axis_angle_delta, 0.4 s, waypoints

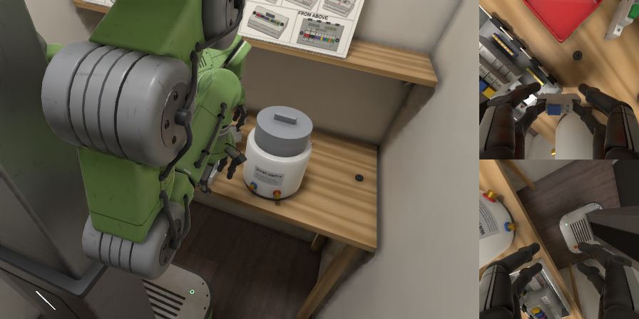R 195 -189 917, 0 0 -100, -92 38 0, 58, tips 19 -37 146, 18 37 146, -18 37 147, -18 -37 146. L 444 -121 906, 9 6 -99, 72 -70 2, 58, tips 18 37 146, 18 -36 147, -18 -27 149, -18 29 149. Base. Camera -254 -379 1442, 70 20 -68, 35 -93 8

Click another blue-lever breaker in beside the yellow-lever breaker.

right position: 0.0 0.0 0.0; rotation: -0.83 -0.55 -0.06 0.1; gripper: 5.8; thumb: 0.0 0.0 0.0; index: 0.0 0.0 0.0; middle: 0.0 0.0 0.0; ring: 0.0 -0.1 0.0
left position: -7.3 6.1 0.0; rotation: 0.13 0.00 0.99 35.0; middle: 0.0 1.4 -0.3; ring: 0.0 -1.4 -0.3
base: 0.0 0.0 0.0
